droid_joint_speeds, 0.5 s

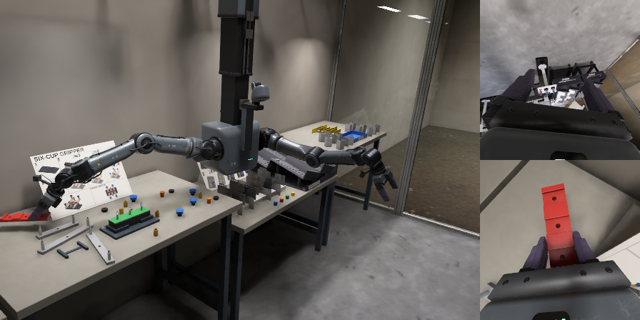R joints 24 111 -100 42 -34 24 -1, -123 -1015 915, -37 -53 -76, -82 57 1, 50. L joints 78 8 -22 37 -17 -87 20, 807 307 978, 43 37 -83, -9 93 36, 94. Torso joints 253. Base. Camera 1464 -1425 1658, -67 68 -31, 70 71 5

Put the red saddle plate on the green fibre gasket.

[-0.02, 0.79, 0.38, 1.37, -0.05, -0.56, -0.15, 0.58, 0.00, 0.00, 0.00, 0.00, 0.00, 0.00, 0.00, 0.00, -0.001, 0.000, 0.000, 0.000]
